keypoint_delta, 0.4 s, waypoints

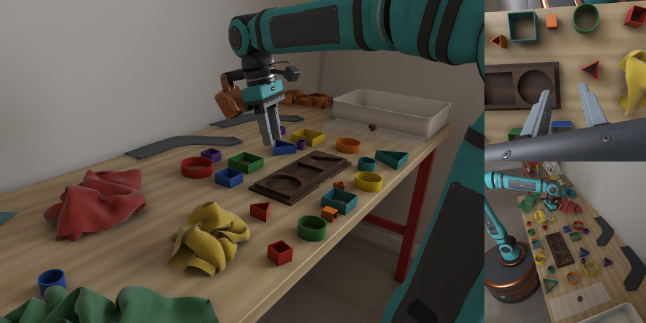R 75 291 829, 23 96 -13, -48 -1 -88, 36. Camera 462, 1 39 92, 100 -3 0

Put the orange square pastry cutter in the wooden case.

R606624462547476457534477465
